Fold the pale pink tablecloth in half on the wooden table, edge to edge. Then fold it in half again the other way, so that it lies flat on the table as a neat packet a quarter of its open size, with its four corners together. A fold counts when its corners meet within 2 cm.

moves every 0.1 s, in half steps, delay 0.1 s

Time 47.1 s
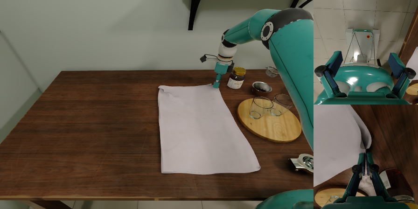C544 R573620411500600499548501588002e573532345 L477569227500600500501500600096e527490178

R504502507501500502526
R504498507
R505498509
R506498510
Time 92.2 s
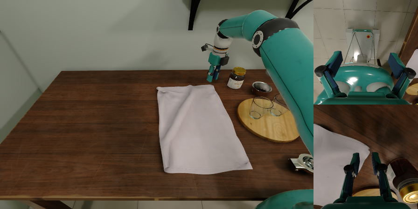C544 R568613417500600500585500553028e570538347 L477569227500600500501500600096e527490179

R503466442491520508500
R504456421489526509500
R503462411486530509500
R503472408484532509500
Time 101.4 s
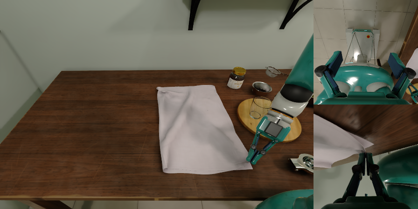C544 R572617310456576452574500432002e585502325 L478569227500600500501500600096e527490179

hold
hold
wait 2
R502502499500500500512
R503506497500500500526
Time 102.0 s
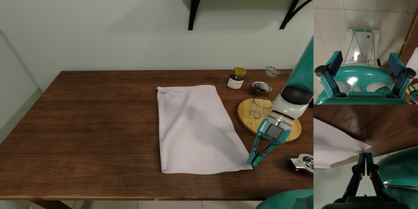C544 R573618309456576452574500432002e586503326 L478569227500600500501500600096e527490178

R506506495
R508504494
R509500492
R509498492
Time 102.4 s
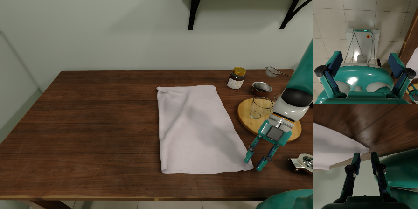C544 R574619308456576452574500432028e587505327 L478569227500600500501500600096e527490178

R508490494
R505482496
R498468501
R492460506
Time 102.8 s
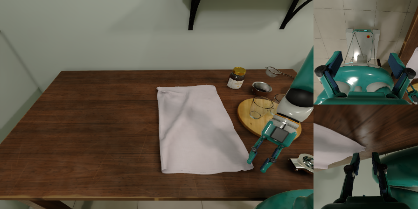C544 R576618307456576452574500432028e588503325 L478569227500600500501500600096e527490179

R494472505
hold
hold
hold
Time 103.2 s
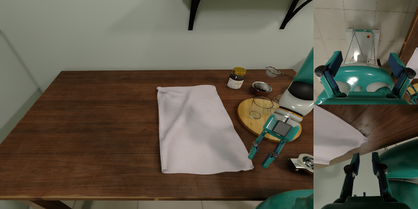C544 R575612308456576452574500432028e585499322 L477569227500600500501500600096e527490179

R498482528499508493500
R497466555497518484500
R496462569498524479500
R495468575496526477500
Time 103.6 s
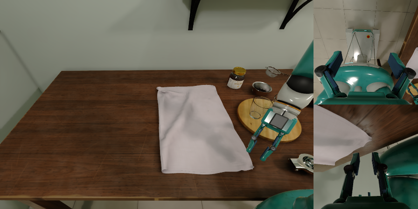C544 R574609314458578454569495428028e583496319 L478569227500600500501500600096e527490178

R496474579496526477500
R496482582499528477500
R495490580499528477500
R496494579500528479500
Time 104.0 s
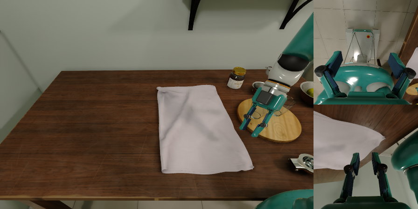C544 R573603331464584460551482416028e579494317 L478569227500600500501500600096e527490178

R496498579500530479500
R496498579499530480500
R496498579500530482500
R496500579503530482503
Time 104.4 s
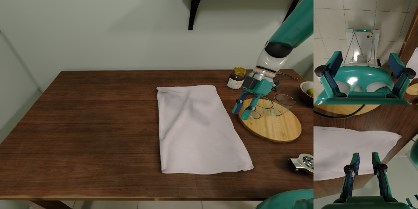C544 R572603349470589466528475408028e578497321 L478569227500600500501500600096e527490178

R496500579504530481500
R496498579503532482500
R496498579503532482500
R496500579504532483500
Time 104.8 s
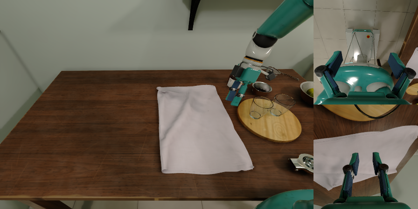C544 R572603366476594474503474404031e577502327 L477569227500600500501500600096e527490178

R495500580506532485500
R495498580506532485500
R496500579506532485500
R496502579506532485500
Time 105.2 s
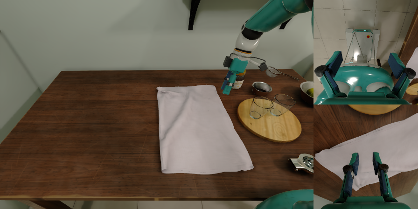C544 R571603384483597481476478406031e576510333 L478569227500600500501500600096e527490178

R496508579508532485500
R496514579510532487500
R496520579508534488500
R496528579508532488500
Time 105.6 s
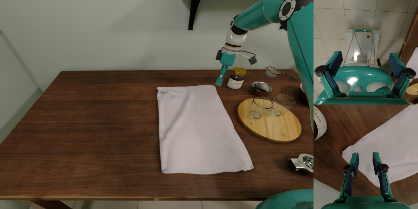C544 R570605402490599489452486414031e574522341 L477569227500600500501500600096e527490178

R497532571508528491500
R497530558508524494500
R499516533506514495500
hold
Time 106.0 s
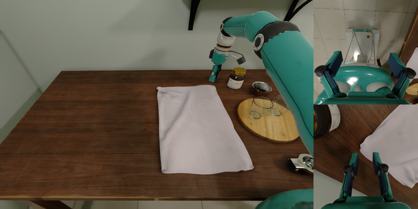C544 R569612417496600495433494426031e572542348 L477569227500600500501500600096e527490178

hold
hold
R503516500
R504532499
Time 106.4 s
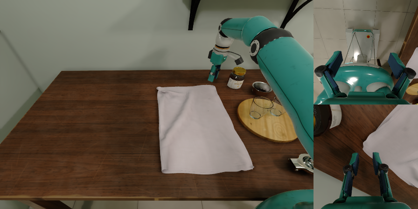C544 R569613418497600497432496427031e572544349 L477569227500600500501500600096e527490178

R503538497
R503536497
R503530497
R500520500500500500493
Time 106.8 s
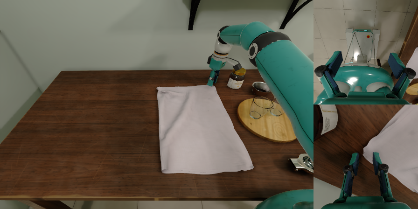C544 R570621417497600497432496427031e572546349 L477569227500600500501500600096e527490179

R497510497
R495506494500500500485
R494506492
R495506494500500500492
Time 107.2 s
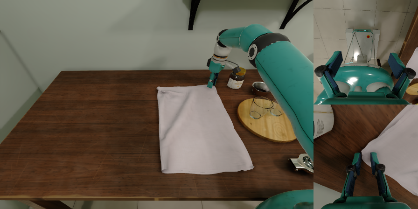C544 R569623417497600497432496427017e572546349 L477569227500600500501500600096e527490179

R494506492
R494506492500500500494
R494506492
R494506492
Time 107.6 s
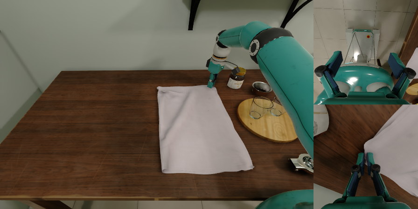C544 R568623415497600497432496427003e571543348 L478569227500600500501500600096e527490179

R495504494
hold
R499502498
R497498497
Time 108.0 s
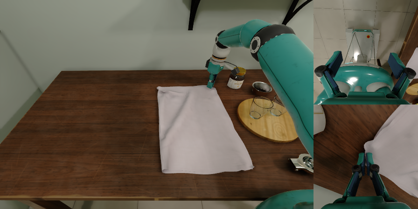C544 R567623415497600497432496427002e571541348 L478569227500600500501500600096e527490179

R499490490497496500500
R500478484496492501500
R502466477497488503500
R502464475497488503500
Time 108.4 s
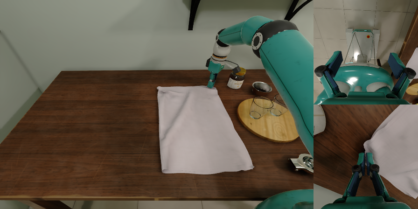C544 R567620412497600495435494424002e571539347 L477569227500600500501500600096e527490178

R501474483
hold
hold
hold
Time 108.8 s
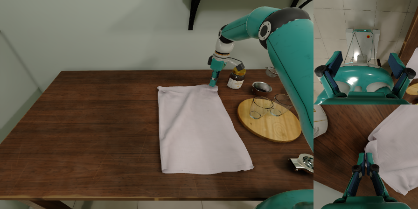C544 R567616409496600494438493422002e571532345 L477569227500600500501500600096e527490179

R501480483498490501500
R503460463495482504500
R504446449494476505500
R504440439492470506500
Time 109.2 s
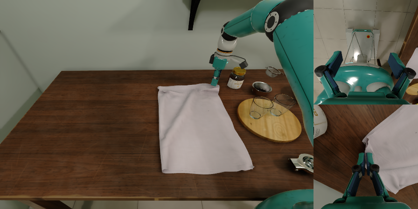C544 R568611404495600492446490417002e572527343 L477569227500600500501500600096e527490179

R504438434491468508500
R504440431492468509500
R506444430492468509500
R506446430491468511500
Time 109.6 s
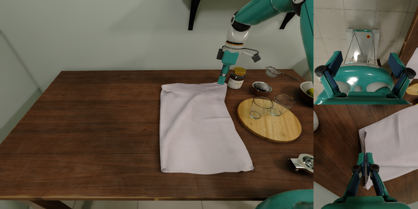C544 R568598389492599485468483407002e573511334 L477569227500600500501500600096e527490179

R504450431491466511500
R504456431492466512500
R506464430492468512500
R504470431492468512500
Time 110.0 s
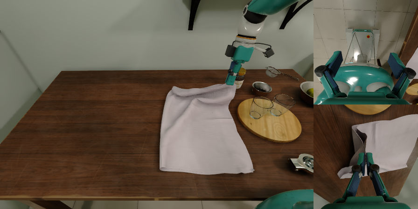C544 R569588374488597478494477403002e574500324 L477569227500600500501500600096e527490179

R504476431492468512500
R504482431493468514500
R506486432494468515500
R506490432494470515500
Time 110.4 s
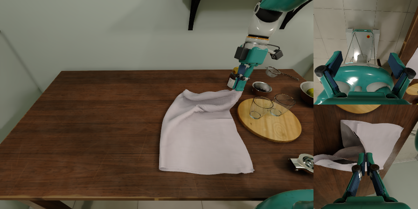C544 R570584359485594470520473406002e574493316 L477569227500600500501500600096e527490179

R504498431494470515500
R504506431494468515500
R504514431494470515500
R504522431494470518500
